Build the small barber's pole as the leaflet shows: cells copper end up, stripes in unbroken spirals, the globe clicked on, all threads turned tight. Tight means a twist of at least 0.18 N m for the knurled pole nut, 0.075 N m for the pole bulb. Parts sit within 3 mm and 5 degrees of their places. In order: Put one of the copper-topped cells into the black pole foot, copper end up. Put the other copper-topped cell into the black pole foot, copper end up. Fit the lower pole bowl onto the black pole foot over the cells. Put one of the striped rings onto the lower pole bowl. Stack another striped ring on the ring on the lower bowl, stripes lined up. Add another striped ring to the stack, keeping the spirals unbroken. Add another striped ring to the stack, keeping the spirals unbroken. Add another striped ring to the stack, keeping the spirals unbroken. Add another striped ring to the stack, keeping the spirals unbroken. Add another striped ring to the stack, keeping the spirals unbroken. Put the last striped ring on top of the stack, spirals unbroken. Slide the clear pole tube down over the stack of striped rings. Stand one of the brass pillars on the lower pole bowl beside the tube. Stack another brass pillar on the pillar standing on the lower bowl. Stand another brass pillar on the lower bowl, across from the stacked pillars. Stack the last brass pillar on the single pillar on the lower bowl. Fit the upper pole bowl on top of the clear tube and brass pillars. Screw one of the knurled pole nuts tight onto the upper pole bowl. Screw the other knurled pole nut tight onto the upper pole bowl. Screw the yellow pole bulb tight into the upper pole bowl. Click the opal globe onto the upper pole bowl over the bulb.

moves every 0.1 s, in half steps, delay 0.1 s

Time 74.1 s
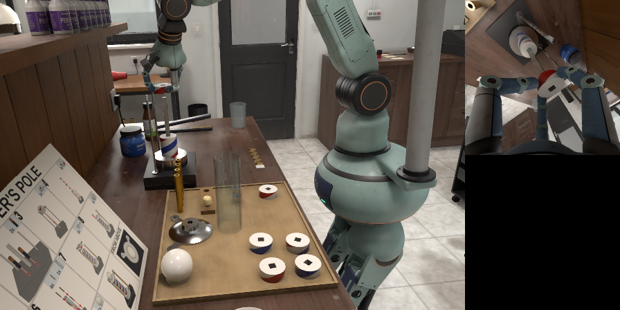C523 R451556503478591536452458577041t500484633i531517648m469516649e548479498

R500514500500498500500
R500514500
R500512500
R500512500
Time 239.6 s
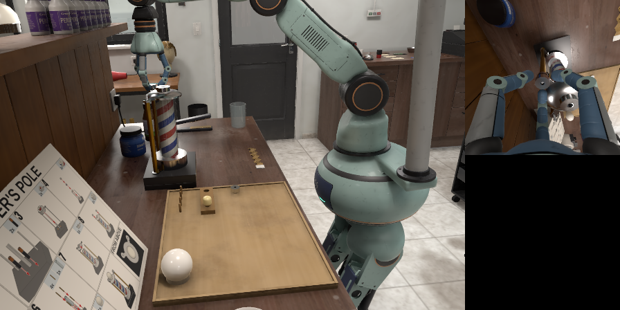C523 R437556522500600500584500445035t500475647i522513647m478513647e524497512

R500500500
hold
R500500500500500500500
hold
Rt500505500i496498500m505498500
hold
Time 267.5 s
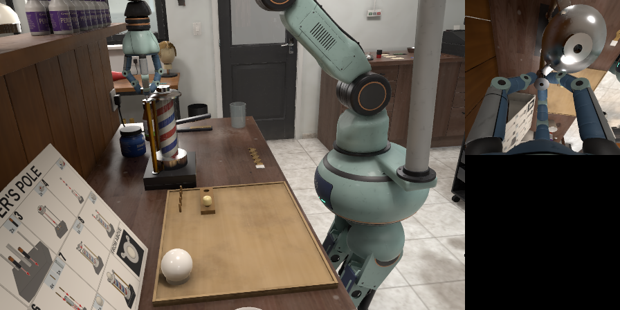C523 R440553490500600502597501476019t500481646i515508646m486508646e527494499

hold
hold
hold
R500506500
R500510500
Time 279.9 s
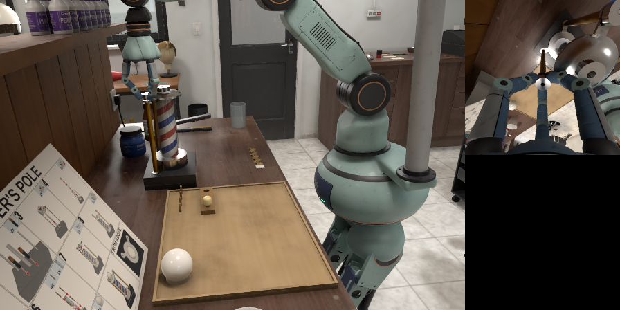C523 R440557490499600500596501528019t500482647i516509647m485508646e527494500

Rt500509496i489494494m510494495
R500498500t500503499i496498499m503498499
Rt500499500i501501500m499501500
Rt500497500i503502500m497501500
Rt500495500i504502500m496502500
Rt500493499i505503499m494503499
Rt500495500m496503500
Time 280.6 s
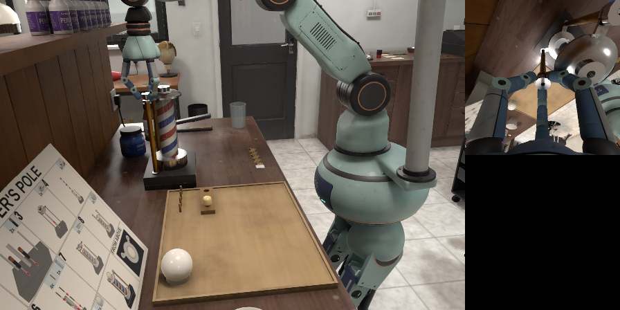C523 R440556490499600500596501528026t500479647i519511647m482510647e527494500

Rt500498500i502501500
R500500500500492500500
R500498500500452500500
R500498500502412500500
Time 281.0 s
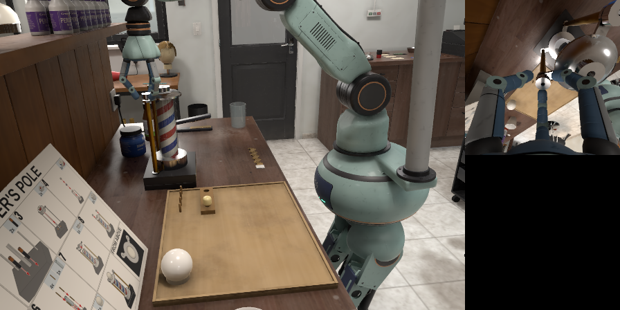C523 R440556490499600500595501530035t500474647i522513647m478512647e527494500

R500498500502394500500
R500498500500390500500
R500500502500388500500
R500500502500388500500
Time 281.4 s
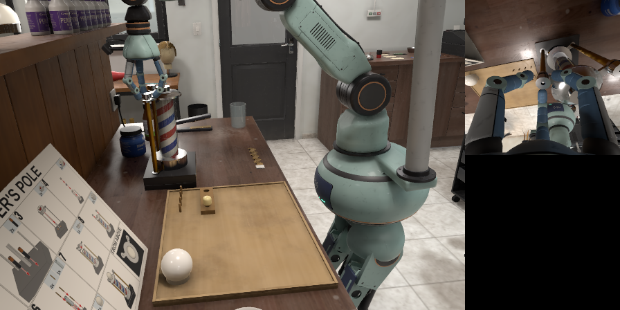C523 R440556490500600500549500587035t500474647i522513647m478513647e527494500

R500500500502388500500
R500500500502392500500
R500500500500390500500
R500500500500388500500
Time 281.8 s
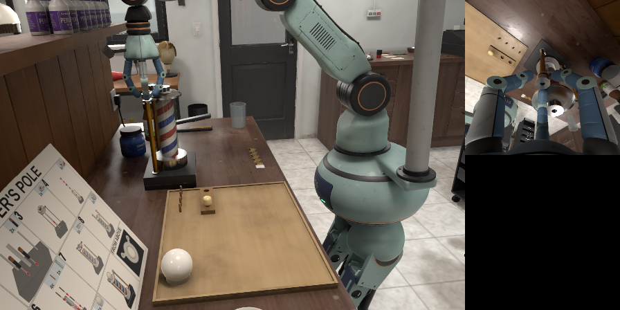C523 R440556491500600500468500595035t500475647i522513647m478513647e527494499

R500500500500388500500
R500500500500388500500
R500500500500390500500
R500500500502390500500
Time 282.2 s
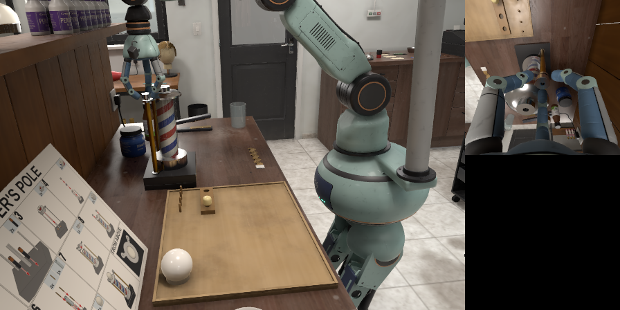C523 R440556491500600500408500538035t500475647i522513647m478513647e527494500

R500500500502390500500
R500500500500390500500
R500500500500390500500
R500500500500388500500
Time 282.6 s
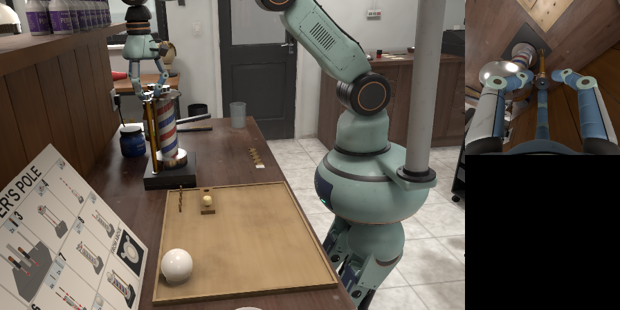C523 R440556491500600500410500457035t500475647i522513647m478513647e527494500

R500500500502388500500
R500500500502390502500
R500500500500390500500
R500500500500388500500
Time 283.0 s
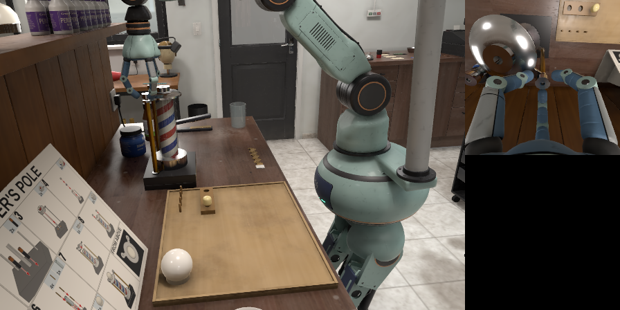C523 R440556491500600500472500404035t500475647i522513647m478513647e527494500

R498500500500390500500
R500500500502390500500
R500500500502390502500
R500500500500390502500
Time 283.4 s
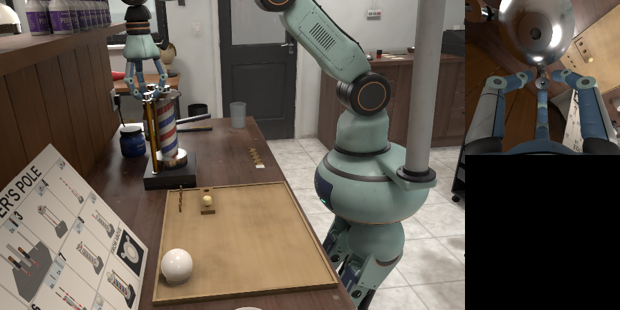C523 R440556491500600500554500416035t500475647i522513647m478513647e527495500

R500502500500388500500
R500504500502396500500
R500502500500436500500
hold
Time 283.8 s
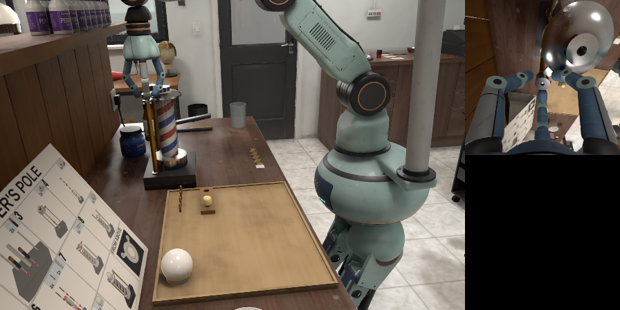C523 R440556491500600500598500483035t500475647i522513647m478513647e527494500

R500500500500498500500
hold
Rt500505500i495497500m504497500
hold
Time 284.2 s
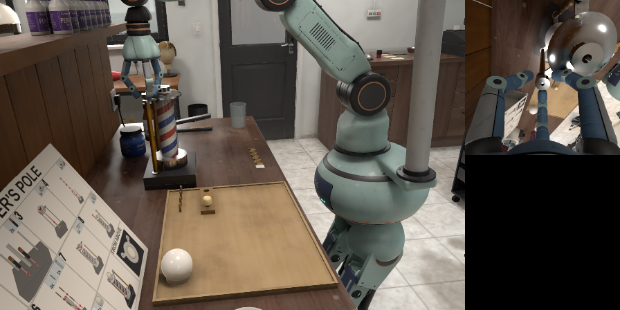C523 R440556491500600500600500492035t500475647i522513647m478513647e527494500

Rt500505500i495497500m505497500
Rt500505500i495497500m505498500
Rt500505500i495497500m505498500
Rt500503500i499500500m501500500
